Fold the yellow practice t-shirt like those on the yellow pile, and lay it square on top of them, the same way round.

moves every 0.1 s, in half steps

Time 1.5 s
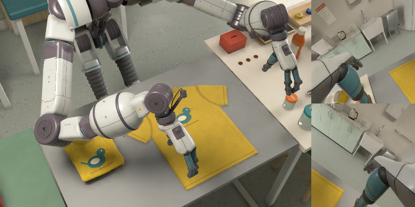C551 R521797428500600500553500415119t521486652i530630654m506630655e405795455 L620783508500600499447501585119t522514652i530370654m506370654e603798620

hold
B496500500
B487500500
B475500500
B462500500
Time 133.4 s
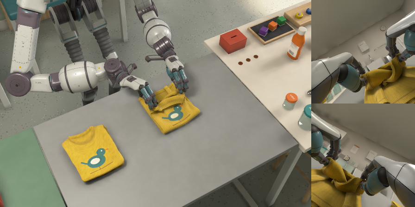C551 R493842524551564442540423450000t522554651i530572655m506570653e340837554 L529841546529565429473576558000t525446651i531424655m506430653e486855708

R500502500
hold
hold
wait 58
R499502503 L497502504497500499500
R496502506497500499500 L495502507
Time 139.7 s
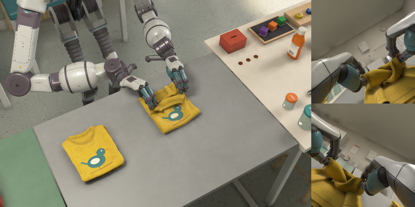C551 R493843524551564442540423450000t522554651i530572655m506570653e340837554 L528842546529564429473577558000t525446651i531424655m506430653e485855709

R493502513496500497500 L493504513496500497500
R489504514496500496500 L491504518494500496500
R490506516496500496500 L489506519494500496500
R489504514494500496500e488500508 L489502519495500498500
R489504514494500496500 L491504518495500498500
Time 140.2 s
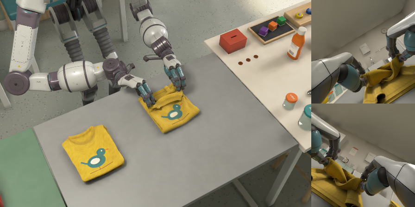C551 R491843528553560440538420454000t522554651i530572655m506570653e337838557 L526842550531560426475580554000t525446651i531424655m506431653e478855713

R490504512496500496500 L492504515495500498500
R494504510 L493506513496500497500
R496502506497500499500 L496502509496500497500
hold
hold
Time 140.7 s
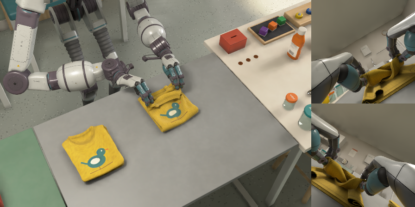C551 R489844530554557439537418456000t522554651i530572655m506570653e335838559 L525843553532557424476582552000t525446651i531424655m506431653e473855716

R500500500 L500500500
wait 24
R500498500 L501498497
R502496499t502518492i499483493m500494497 L504496494t499483492i498520492m500506497
R501494497t500501499i499494498m500501500 L505494493t498499499i498509497m500499500
R503496496t499492502i500499500m499502501 L505496493t497509502i499504499m500497501
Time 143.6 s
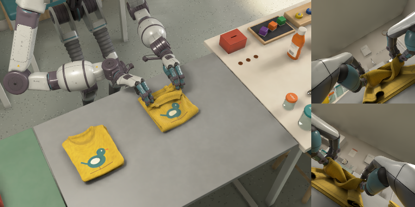C551 R490843529554557439537418456000t522553651i530572654m506570653e335838559 L525842552532557424476582552000t524447651i530424655m506430654e474855715

R501496497t500487502i500504500m500506501 L503496492t497514502i500499499m500493501
R501496497t500490502i500502500m500503501 L503496492t497511502i500501500m500496501
R501496497t500490501i500505500m500505501 L504494494t498511501i500497500m500495500
R503496496t500498500i500502500m500501500 L503496496t500503500i500499500m500498500
R504496498t500497500i500504500m500504500 L501496497t500503500i500495500m500496500
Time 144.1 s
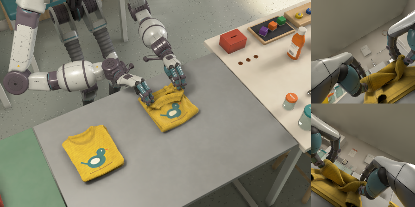C551 R490843529554558439537418456018t521538654i530576654m506577655e336838558 L526841550532557424476582552020t521464653i530424655m506423654e475856713

R502494499t500501500i500501500m500501500 L501496497t501499500i500498500m500499500
R501494497t500497500i500504500m500504500 L501496497t500503500i500495500m500496500
R501496497t500499500i500501500m500501500 L501496497t500501500i500499500m500498500
R503498496t500496500i500504500m500504500 L501496497t500504500i500496500m500495500
R502496499t500499500i500501500m500501500 L501496497t500501500i500499500m500499500
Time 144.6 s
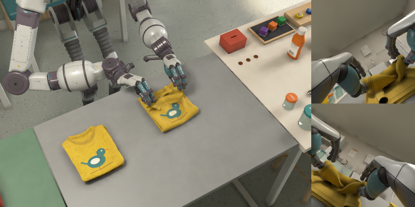C551 R490841528554557439537418456024t521536653i530580654m506580655e336838558 L526840549532557424476582552026t521465653i530419655m506419655e476856712

R501496497t500496500i500504500m500504500 L501496497t500504500i500496500m500496500
R501496497t500499500i500501500m500501500 L501494497t500501500i500499500m500499500
R503496496t500496500i500504500m500504500 Lt500504500i500496500m500496500
R504496498t500499500i500501500m500501500 L501496497t500501500i500499500m500499500
R502496499t500496500i500504500m500504500 L501496497t501504500i500496500m500496500
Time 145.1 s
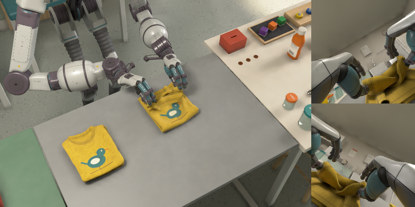C551 R491840527554557439536418456032t521532653i530584654m506585655e337838557 L527839549532557424476582552034t521469653i530415655m506414655e477856712

R502496499t500493500i500506500m500506500 L501496497t501507500i500493500m500494500
Rt500490500i500509500m500509500 Lt500510500i500490500m500491500
Rt500490500i500509500m500509500 Lt500508500i500492500m500492500
hold
Ri500503500
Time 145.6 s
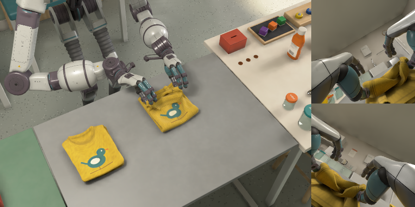C551 R491840527554557439536418456054t521521653i530595654m506595655e337838557 L527838549532557424476582552055t521479653i530404655m506404655e478856711

hold
Rt501501500m500499500
R497500504503500501500t501498500i500502500m500502500e499496494 L499498503504500503500t500502500i500498500m500498500
R496498509506500504500t501500500i500501500m500501500 L496498509506500504500t500501500i499500500m501500500
R491496513511500508500t500496500i500504500m500504500 L491496513512500505500t500504500i500497500m500497500
